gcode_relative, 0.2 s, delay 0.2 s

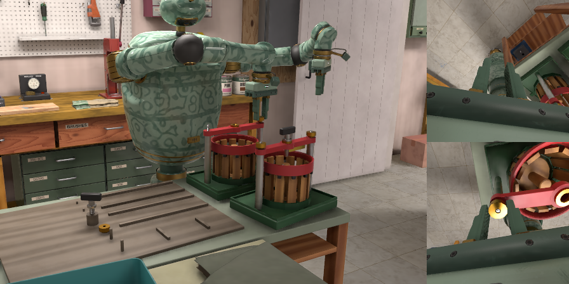R 396 106 235, 0 0 -100, -2 -100 0, 29. L 432 380 301, -1 0 -100, 41 -91 0, 24. Base. Camera 1511 -1031 570, -74 62 -26, 64 77 1

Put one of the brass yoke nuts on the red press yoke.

T1 G91 G1 X0.0 Y0.0 Z0.0 A0.0 B0.0 C0.0 S45.0
